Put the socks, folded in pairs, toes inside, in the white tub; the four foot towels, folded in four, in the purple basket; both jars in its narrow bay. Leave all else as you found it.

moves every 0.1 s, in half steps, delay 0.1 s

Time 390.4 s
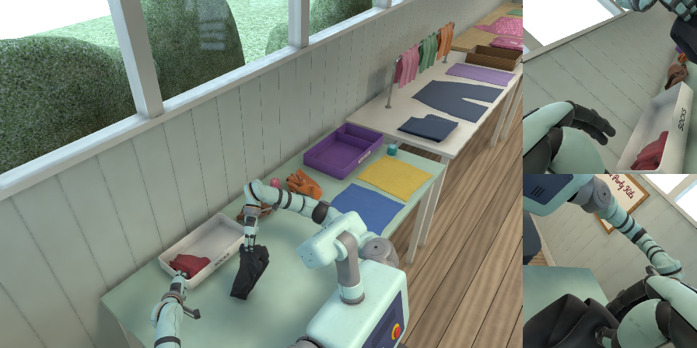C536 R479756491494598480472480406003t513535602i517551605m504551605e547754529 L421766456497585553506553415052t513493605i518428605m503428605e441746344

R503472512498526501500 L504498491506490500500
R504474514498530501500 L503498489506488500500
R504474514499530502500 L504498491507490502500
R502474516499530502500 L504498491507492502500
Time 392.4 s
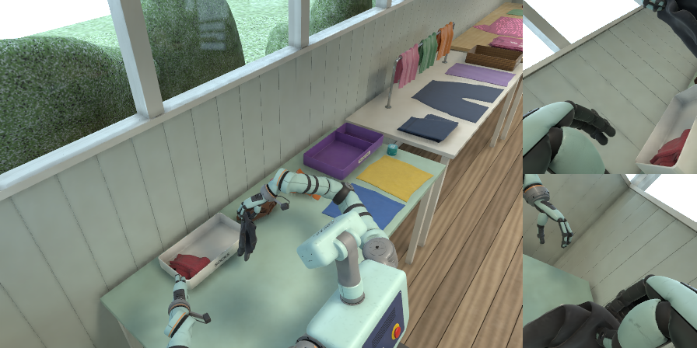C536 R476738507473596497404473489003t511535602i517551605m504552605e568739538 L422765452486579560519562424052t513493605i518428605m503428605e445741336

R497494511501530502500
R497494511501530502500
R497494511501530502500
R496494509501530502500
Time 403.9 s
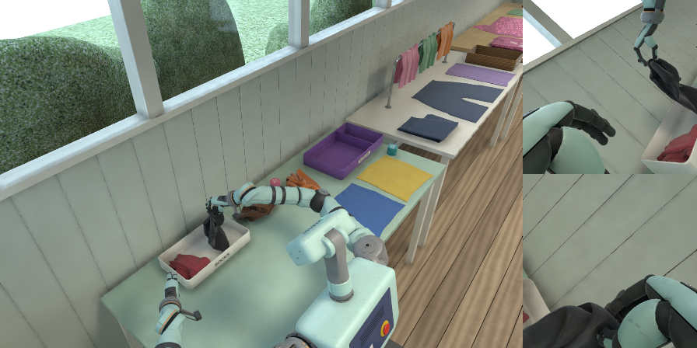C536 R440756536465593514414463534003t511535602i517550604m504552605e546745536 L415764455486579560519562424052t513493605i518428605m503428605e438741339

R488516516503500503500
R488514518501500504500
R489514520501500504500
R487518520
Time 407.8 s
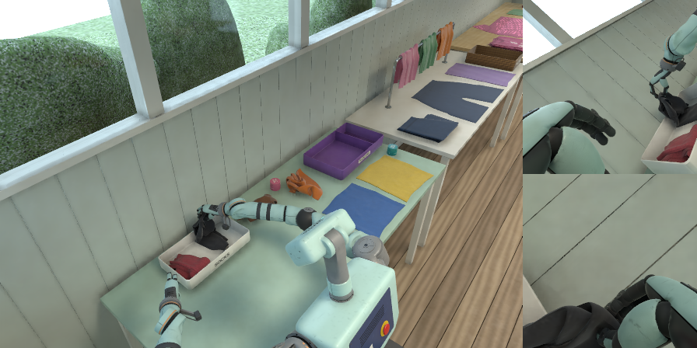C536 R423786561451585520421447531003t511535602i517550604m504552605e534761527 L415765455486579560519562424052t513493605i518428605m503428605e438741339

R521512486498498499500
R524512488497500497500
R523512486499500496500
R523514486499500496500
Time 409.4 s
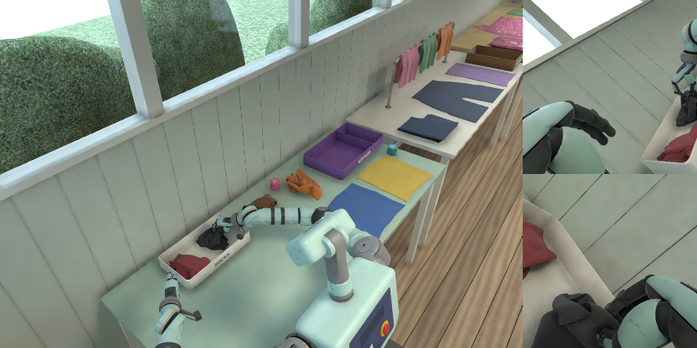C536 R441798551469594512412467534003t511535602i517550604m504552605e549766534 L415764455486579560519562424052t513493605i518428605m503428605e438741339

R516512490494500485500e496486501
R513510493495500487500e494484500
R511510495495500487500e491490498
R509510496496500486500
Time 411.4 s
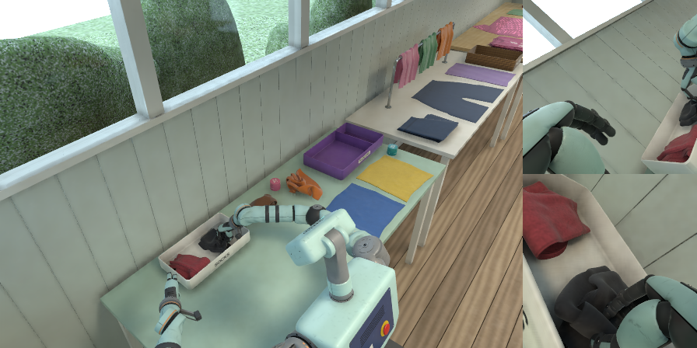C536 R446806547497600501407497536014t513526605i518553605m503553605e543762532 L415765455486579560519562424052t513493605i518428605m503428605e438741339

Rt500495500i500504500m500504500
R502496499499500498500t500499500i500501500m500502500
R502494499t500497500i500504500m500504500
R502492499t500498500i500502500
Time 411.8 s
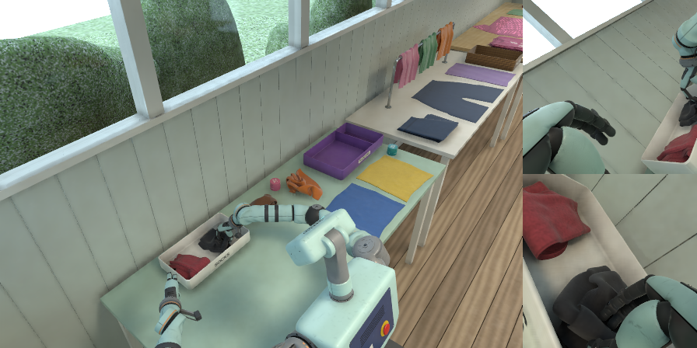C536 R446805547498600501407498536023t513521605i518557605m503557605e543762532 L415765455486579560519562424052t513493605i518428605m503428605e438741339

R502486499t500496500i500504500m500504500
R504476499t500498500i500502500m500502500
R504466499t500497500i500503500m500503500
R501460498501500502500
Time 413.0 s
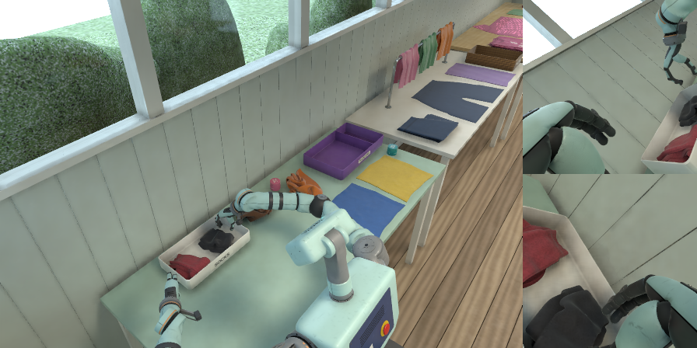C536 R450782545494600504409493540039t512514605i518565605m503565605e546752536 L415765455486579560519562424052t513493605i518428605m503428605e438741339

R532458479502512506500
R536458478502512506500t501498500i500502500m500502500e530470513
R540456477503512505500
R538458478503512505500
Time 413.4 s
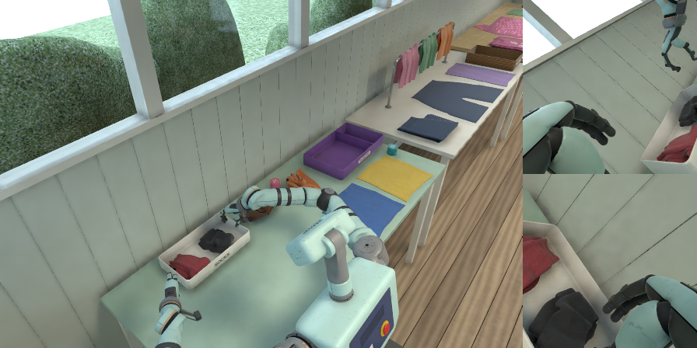C536 R457773541490599506413488547042t513512605i518567605m503567605e553746539 L415765455486579560519562424052t513493605i518428605m503428605e438741339

R525474485501508502500t500499500
hold
hold
R500500500500500500500
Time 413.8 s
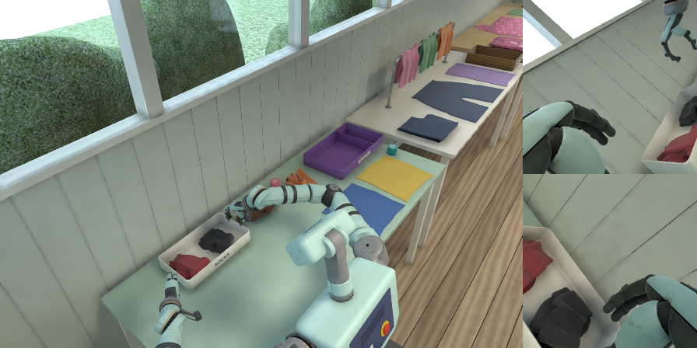C536 R461768539489599508415486551044t513511605i518568605m503568605e557742540 L415765455486579560519562424052t513493605i518428605m503428605e438741339

hold
B500497500
B499491500
R504502501 B498485500
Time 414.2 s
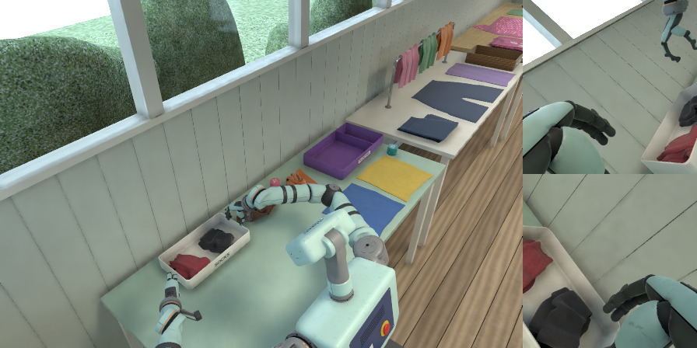C536 R461768539489599508415486551044t513511605i518568605m503568605e557742540 L415765455486579560519562424052t513493605i518428605m503428605e439741339

B497479500
B496473500
B496467500
B495461500
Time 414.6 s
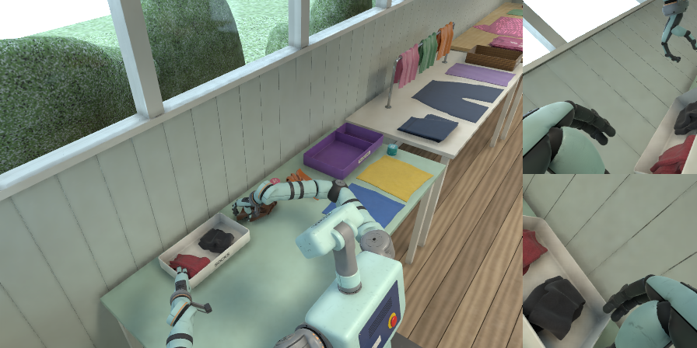C536 R469768546489599508415486551044t513511605i518568605m503568605e564742546 L423765462486579560519562424052t513493605i518428605m503428605e446741345

B495456500
B494452500
B493448500
B493443500
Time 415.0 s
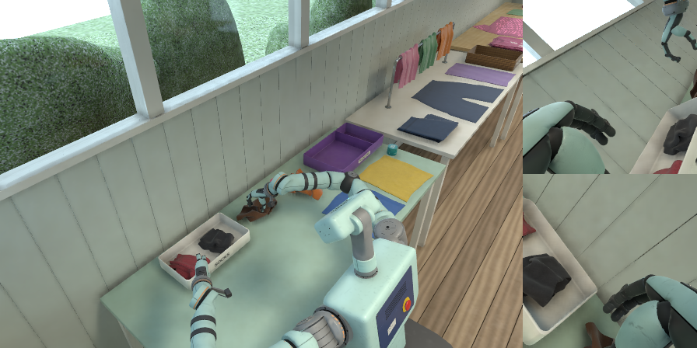C536 R484768560489599508415486551044t513511605i518568605m503568605e579742559 L439765476486579560519562424052t513493605i518428605m503428605e460741358

B493439500
B492436500
B491434500
B491432501
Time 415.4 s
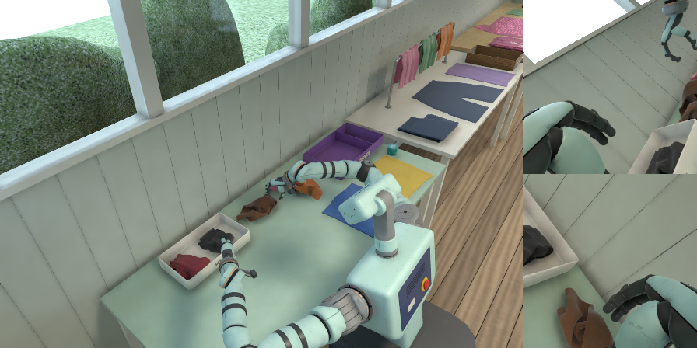C536 R505768578489599508415486551044t513511605i518568605m503568605e599742577 L459765494486579560519562424052t513493605i518428605m503428605e480741376

B491431501
B491430500
B491430500
B491430500
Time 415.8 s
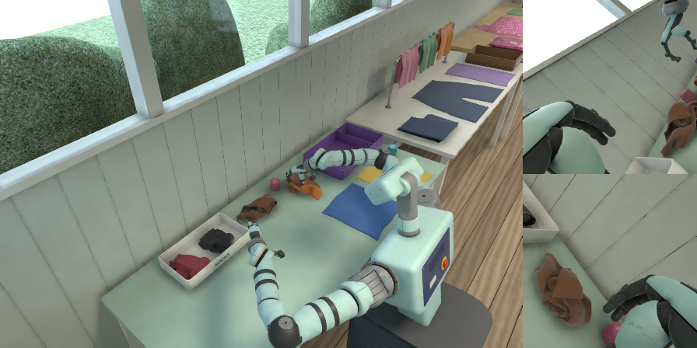C536 R529768599489599508415486551044t513511605i518568605m503568605e622742598 L483765515486579560519562424052t513493605i518428605m503428605e504741396

B492431500
B492433500
B491434500
B492436500
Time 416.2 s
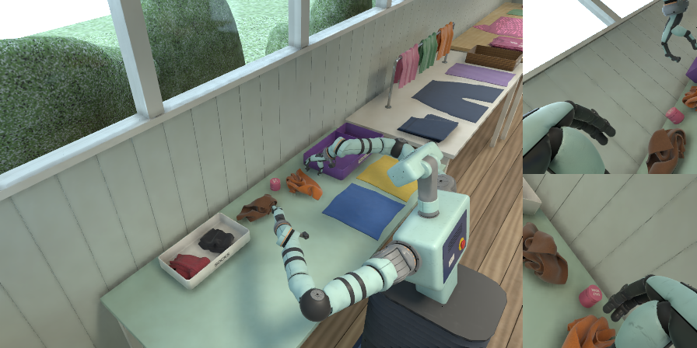C536 R552768620489599507415486551044t513511605i518568605m503568605e645742619 L506765536486579560519562424052t513493605i518428605m503428605e527741417

B493439500
B493443500
B493447500
B493452500
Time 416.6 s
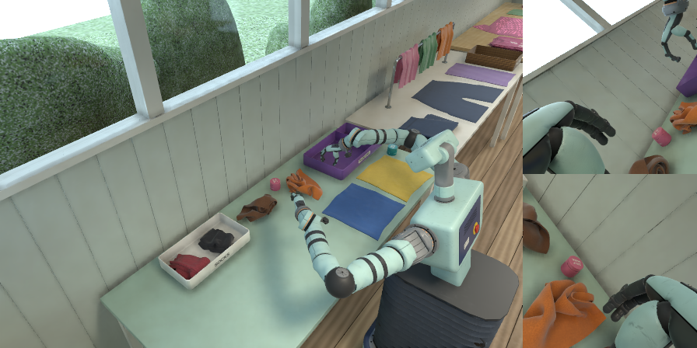C536 R572769638488599507415486551044t513511605i518568605m503568605e666742637 L526765554485579560519561423052t513493605i518428605m503428605e548741436

B494456500
B495461500
B496467500
B497472500
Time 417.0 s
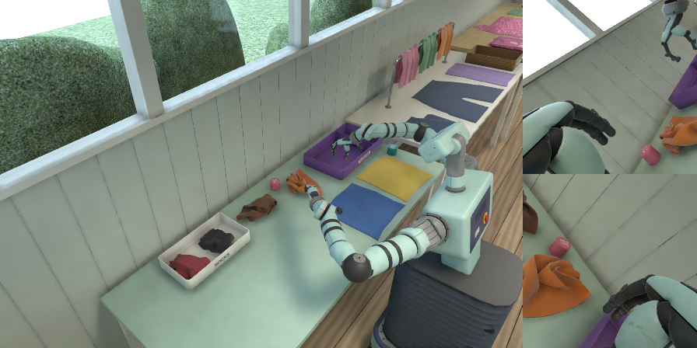C536 R587768650488599507415486551044t513511605i518568605m503568605e681742650 L541764566485579560519561423052t513493605i518428605m503428605e563741449

B497478500
B498485500
B499491500
hold
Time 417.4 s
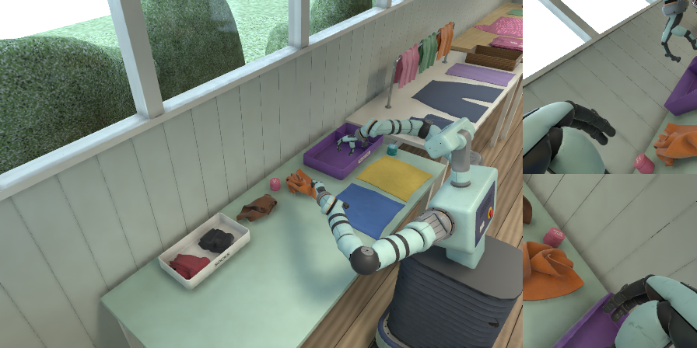C536 R593768656488599507415486551044t513511605i518568605m503568605e689742657 L547764572485579560519562424052t513493605i518428605m503428605e570741456

hold
hold
hold
hold
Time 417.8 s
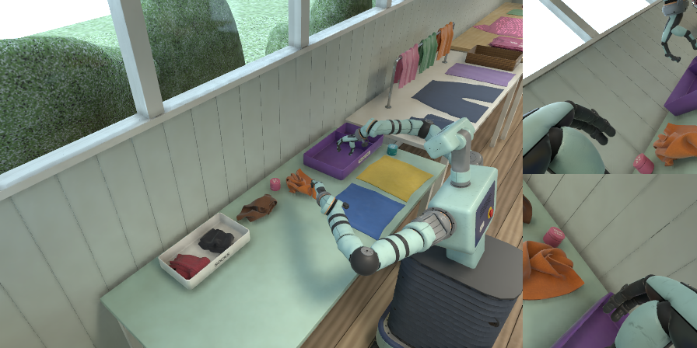C536 R593768656489599508415486551044t513511605i518568605m503568605e689742658 L547765572486579560519562424052t513493605i518428605m503428605e571741456

R517502487500502500500t500499500i500501500m500501500 L529508507489490497500
R532504473500504500500t500498500i500502500 L553516513478478493500
R537504468499504498500m500501500 L557516514477474492500
R538508470498504499500m500502500 L555516513477474492500i500501500
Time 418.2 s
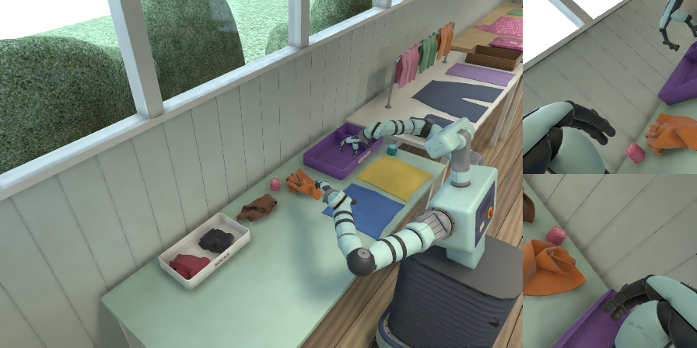C536 R597769652489599508416486553046t513510605i518569605m503568605e692742658 L554767574483585550530552420052t513493605i518428605m503428605e569745459

R536512470498504499500t500499500 L553520511479476491500
R535514468499504496500t500499500i500501500 L551520512479478491500
R535514468499504496500t500499500 L549520512481480491500
R536516470498504499500t500499500i500501500m500501500 L546522511483480490500
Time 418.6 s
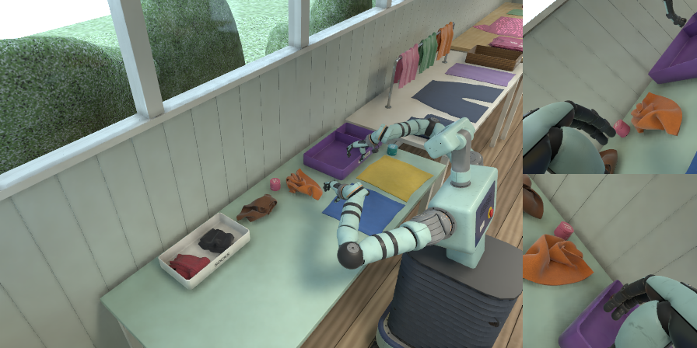C536 R605771645490599508418488556048t513509605i518570605m503570605e696741659 L566772576482593532547537420052t513493605i518429605m503428605e564750471

R534518471498504499500t500499500 L544524509483480490500t500499500
R533520469497504497500t500499500i500501500 L542524510485482489500
R533522469499504496500 L541526508487484491500
R532522471499504498500 L539526506487486491500
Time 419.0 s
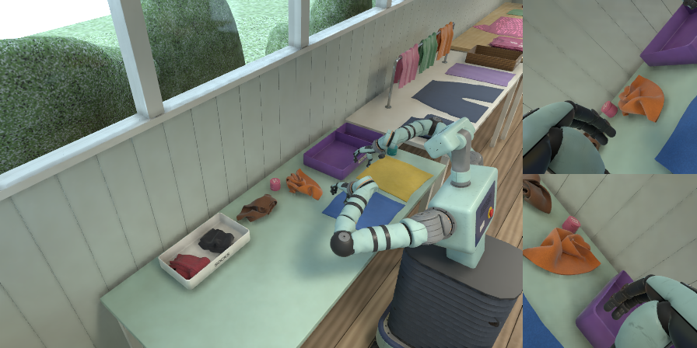C536 R612776639492599506419490558050t513508605i518571605m503571605e699740660 L575777578486597519561524425052t513493605i518429605m503428605e560752486

R531522469498504499500 L536526505490488492500
R533522469497504497500 L536526505490490494500
R531526469497504497500 L535528505492490492500
R529530470499504498500 L532530504492490492500
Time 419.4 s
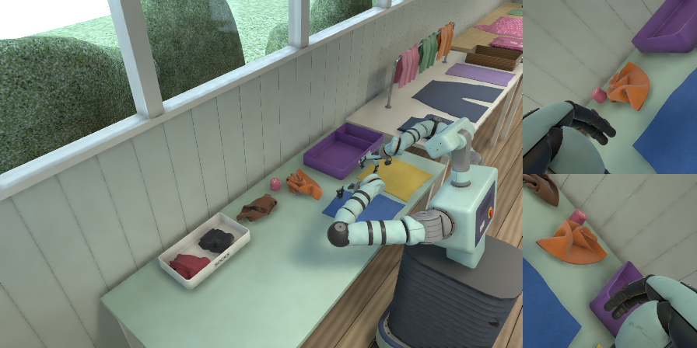C536 R619781632493600506421491561050t513508605i518571605m503571605e701741660 L583783579490599510569514429051t513493605i518429605m503428605e559753497

R529538470499506496500 L530532505494492493500
R529542468497506497500 L528534503495492495500
R527544468497504497500 L527534501495492495500
R525542471497504497500 L523532502497494495500
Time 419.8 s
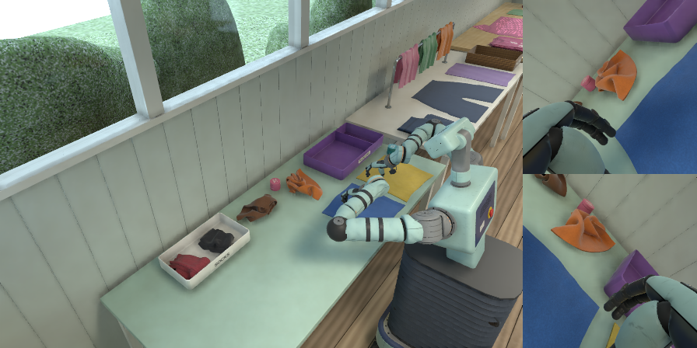C536 R626790625495600505424493564050t513508605i518571605m503571605e700743660 L590791580495600505574507433051t513493605i518429605m503428605e560754506

R516526481 L515520502
R506510492
hold
hold
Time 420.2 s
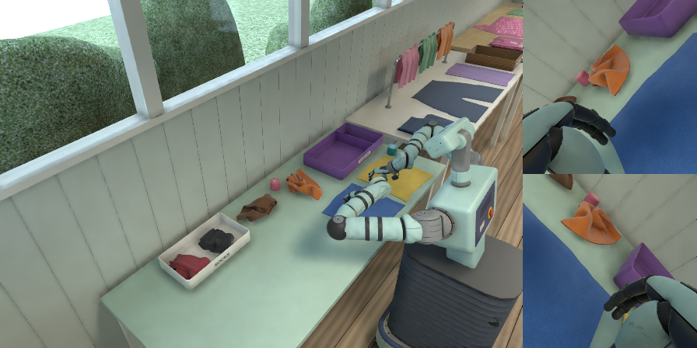C536 R628794622496600504425495565050t513508605i518571605m503571605e698746660 L592794581496600504576505435051t513493605i518429605m503428605e560756509

R498524499 L499526496
R497550497 L495550495
R497556497 L495556495
R497548497 L497550497
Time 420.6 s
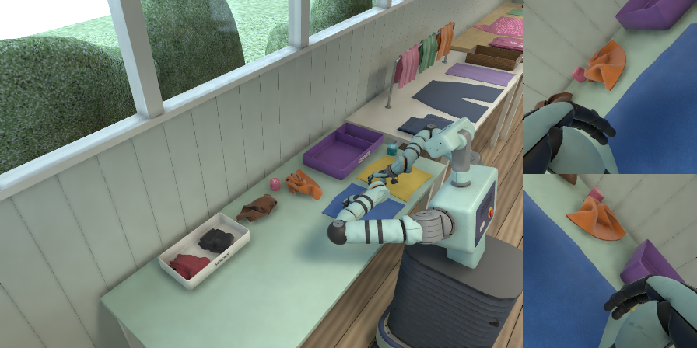C536 R628801622497600504425495565050t513508605i518571605m503571605e698750660 L591801580497600504576505435051t513493605i518429605m503428605e561761508

R499540496 L499540496
R501530498 L499530496
R501524498 L499524498
R502518499 L502518499
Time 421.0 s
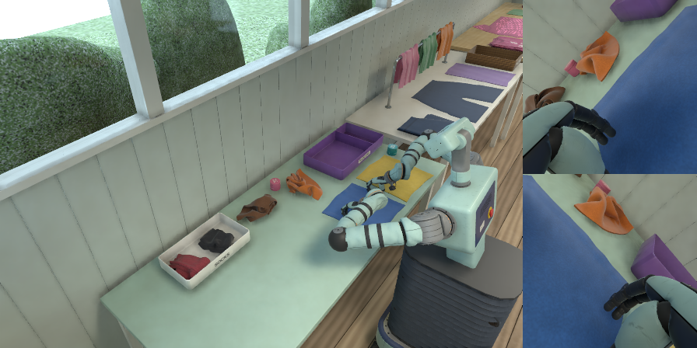C536 R627809622497600504425495565050t513508605i518571605m503571605e697757659 L591810580497600504576505435051t513493605i518429605m503428605e562767505

R502516499 L501514498
R502512499 L501512498
R501508498 L502510499
R501508498
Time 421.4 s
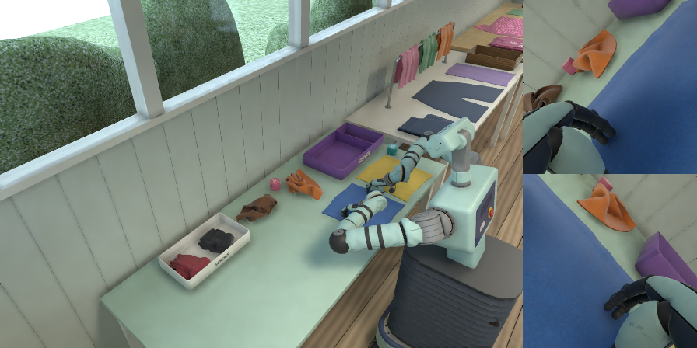C536 R627812622497600504425495565050t513508605i518571605m503571605e697760659 L591812580497600504576505435051t513492605i518429605m503428605e562770505

R500508500
L499508498t500501500m500501500
Rt501499500
hold
Rt501501500i500498500m500498500 Lt500498500i500502500m500503500
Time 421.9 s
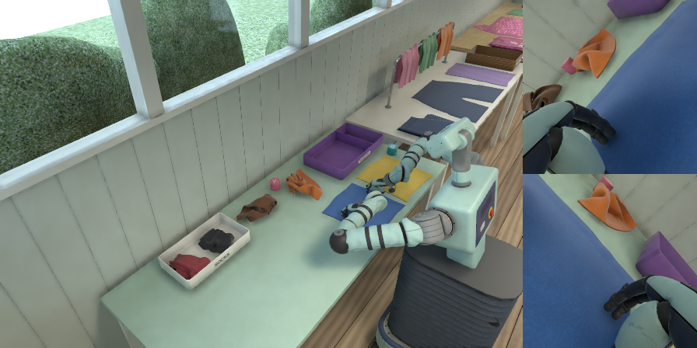C536 R627812622497600503424496565050t512508604i518571605m503571605e697760659 L591812580497600504576505435051t513492604i518429605m503429605e563770505

Rt501507500i500496500 Lt500494500i500504500m500502500
Rt501514499i500491499m500496499 L500508500t501486499i500509499m500504499
Rt502520498i500488499m500494500 L500508500t501480498i500512499m500506499
Rt502519497m500494499 Lt501481497m500507499
Ri500493499m500494500 Lt501485497i500508499m500507499
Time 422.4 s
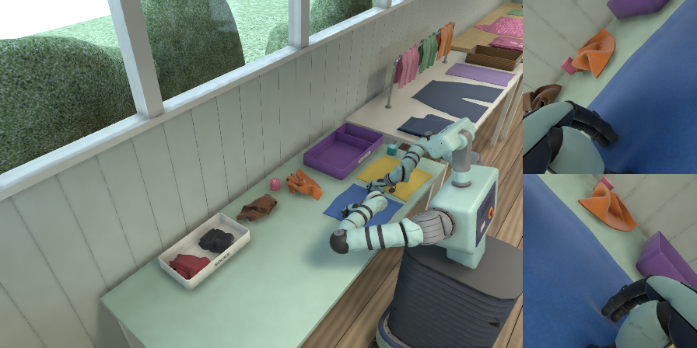C536 R627813621497600503424495565031t513520603i518561605m503566605e697760659 L591812580497600504576505435032t513481604i518439605m503434605e563770505

Rt500505500m500495500 Lt500494499m500506500
Rt500499501i500498500 Lt500501501i500502500
Rt499496502 Lt499503502
Rm500498501 Lt499504502i500499501
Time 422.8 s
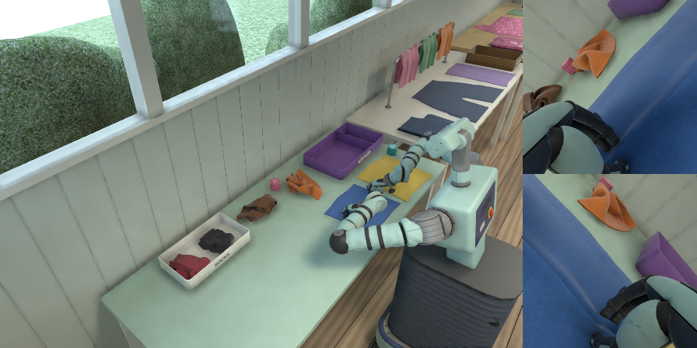C536 R627813622496600504425495565018t514528602i518557604m503561604e697760659 L591813580496600504576505435018t514472602i518444604m503440604e563770505

Rt499495501i500501500 Lt499505502
Rt499493502i500503501m500501501 Lt499508502i500496501m500499501
Rt499489502i500505501m500503500 Lt499511502i500494501m500497501
Rt500489502i500506501m500504500 Lt499512501i500493500m500496500
Rt500488501i500505500m500504500 Lt499513501i500494500m500496500
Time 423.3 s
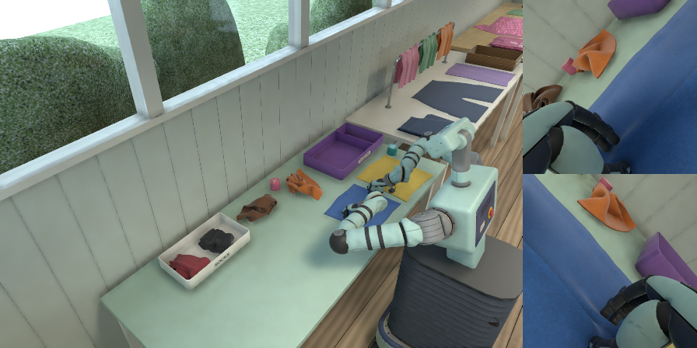C536 R627813622496600504425495565024t513524604i518560605m503561605e697760659 L591813580496600504576506435024t513475603i518440605m503439605e563770505

Rt500488501i500504500m500503500 Lt499513501i500495500
Rt500488501m500502500 Lt500512501
Rt500489501i500502500 Lt500512501
Rt501500500i500499500m501500500 Lt500502501i499500500
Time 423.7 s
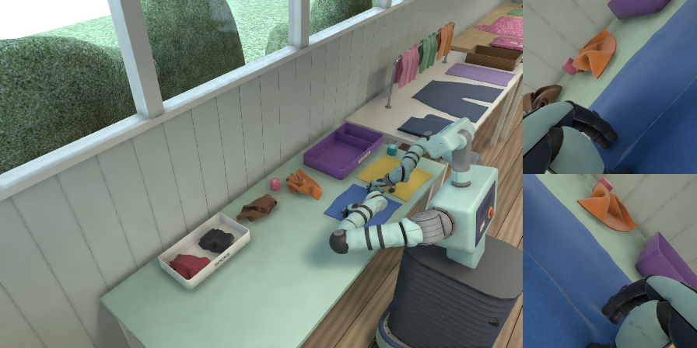C536 R627812622496600504425495565034t512517604i518565605m503564605e697760659 L591812580497600504576505435035t513482604i518435605m503436605e563770505

Rt501509499i500494500m500497500 Lt501493500i500505500m500502500
Rt501516497i499489498m500495499 Lt501485498i500510499m500504500
Rt502518496i499489498m500494499 Lt502482496i500511498m500506499
Rt501515496i500491498m500494499 Lt501484496i500510498m500506499
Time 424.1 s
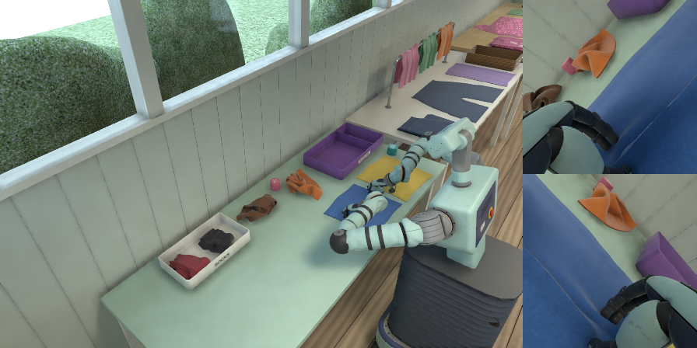C536 R627813622497600504424495565021t513526603i517558604m503561604e697760659 L591813580497600504576505435024t513476603i518441605m503438605e563770505

Ri500493499m500495500 Lt501489497i500507498m500506499
Rt500502500i500496499 Lt500496500i500504500
Rt500498501i500498500 Lt500500501i500501500m500502500
Rt500500501i500497500m500498500 Lt500497500i500503500m500503500
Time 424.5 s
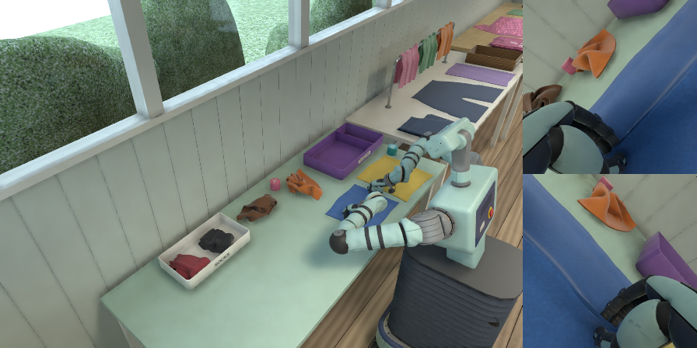C536 R627813622496600504425495565009t514534601i517553604m503556604e697760659 L591813580496600504576506435008t514466602i518447604m503444604e563770505

Rt500499501i500499500m500499500 Lt500499500i500502500
Rt500504500i500495499m500497500 Lt500494498i500506499m500504500
Rt500508498i500492498m500496499 Lt500493498
Rt501508497m500495499 Lt500492497i500507498m500504499
Rt501508497i500492498m500495499 Lt500491497i499507498m500504499
Rt500508497i499492497 Li499508498m500504499
L501506498
R501506498t500509497i499491498m500496499 Lt501491497m500504499
hold
Lt501490496i500508497
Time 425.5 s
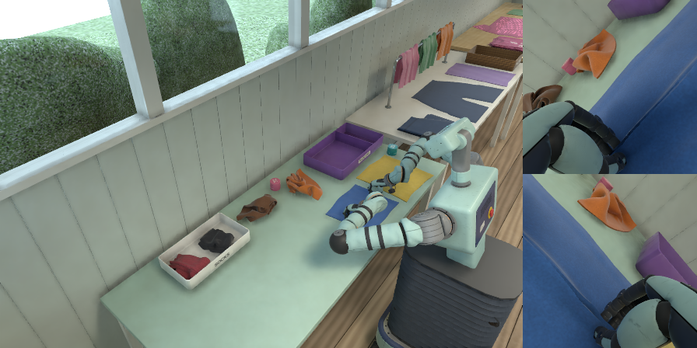C536 R627813622496600504425495565005t514535602i517552605m503553604e697760659 L591813580496600504575506435005t514465602i517448604m503447604e563770505

R502506499t501510497i500491497m501495499 Li500509497m501504498
Rt501510496i500490496
Rm500495498
Rt501511496m500494498 Lm500504499
Ri500490497
hold
R502504499 L500504500
R502498499 L500498500
R500490500 L500490500
R500482500i499489496 L500484500
